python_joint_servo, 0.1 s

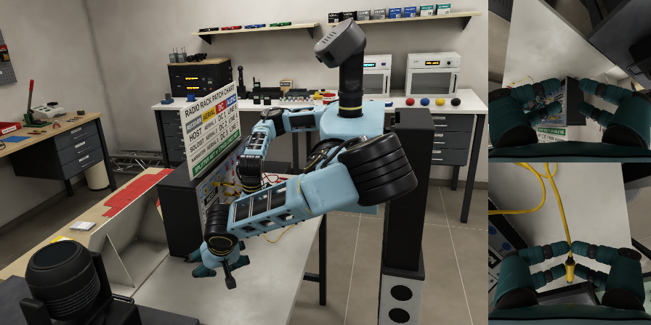R joints 85 9 -99 106 79 -84 -57, 342 51 956, 5 -2 -100, -91 42 -5, 0, tips 19 -7 108, 19 9 108, -19 12 108, -19 -11 108. L joints 44 130 -66 134 -43 42 22, 315 364 1045, 34 -43 -84, 79 61 0, 21, tips 19 18 109, 19 -19 109, -19 -19 109, -19 19 109. Torso joints 762. Base. Camera -38 997 1607, 35 -85 -38, -93 -35 -8
right.servo_j([1.476, 0.150, -1.721, 1.846, 1.384, -1.460, -0.992])
right.gripper.move(0.000)
right.move_thumb(0.019, -0.007, 0.108)
right.move_index(0.019, 0.009, 0.108)
right.move_middle(-0.019, 0.012, 0.108)
right.move_ring(-0.019, -0.011, 0.108)
left.servo_j([0.776, 2.276, -1.159, 2.344, -0.756, 0.734, 0.390])
left.gripper.move(0.021)
left.move_thumb(0.019, 0.018, 0.109)
left.move_index(0.019, -0.019, 0.109)
left.move_middle(-0.019, -0.019, 0.109)
left.move_ring(-0.019, 0.019, 0.109)
torso.move(0.762)
base.move(0.000, 0.000, 0.000)

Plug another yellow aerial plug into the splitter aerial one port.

right.servo_j([1.556, 0.126, -1.623, 1.776, 1.492, -1.611, -0.545])
right.move_thumb(0.019, 0.000, 0.102)
right.move_index(0.019, -0.004, 0.099)
right.move_middle(-0.019, 0.000, 0.100)
right.move_ring(-0.019, 0.001, 0.100)
left.servo_j([0.778, 2.280, -1.151, 2.344, -0.752, 0.741, 0.394])
left.gripper.move(0.020)
left.move_middle(-0.019, -0.018, 0.109)
torso.move(0.759)
